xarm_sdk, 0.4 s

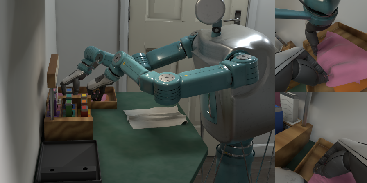R 738 -48 819, 0 37 -93, 100 -4 -2, 0, tips 16 40 125, 17 53 126, 6 45 63. L 633 -39 819, -3 -24 -97, -100 0 3, 0, tips 15 -41 125, 17 -49 125, 7 -45 63. Base. Camera 802 1559 1416, -20 -93 -32, -98 20 4
right.set_servo_cartesian([737.8, -47.8, 818.9, -178.6, -22.0, 86.9])
right.set_gripper_position(0)
right.move_thumb(16.2, 40.4, 125.0)
right.move_index(17.0, 53.2, 126.2)
right.move_middle(6.4, 44.8, 62.8)
left.set_servo_cartesian([633.3, -38.9, 819.2, 178.4, -13.7, -89.9])
left.set_gripper_position(0)
left.move_thumb(14.7, -40.8, 125.0)
left.move_index(16.9, -49.4, 124.9)
left.move_middle(6.7, -44.7, 62.9)
base.move(0.0, 0.0, 0.0)

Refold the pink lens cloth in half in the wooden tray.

right.set_servo_cartesian([737.5, -48.4, 823.9, -178.7, -22.0, 86.9])
right.set_gripper_position(2)
right.move_thumb(16.9, 60.1, 117.2)
right.move_index(19.7, 33.4, 118.3)
right.move_middle(6.4, 44.7, 63.1)
left.set_servo_cartesian([634.1, -39.4, 825.9, 178.4, -13.6, -89.8])
left.set_gripper_position(3)
left.move_thumb(17.3, -63.2, 115.6)
left.move_index(20.8, -29.2, 115.3)
left.move_middle(6.4, -44.5, 63.0)
base.move(0.1, -0.1, 0.0)
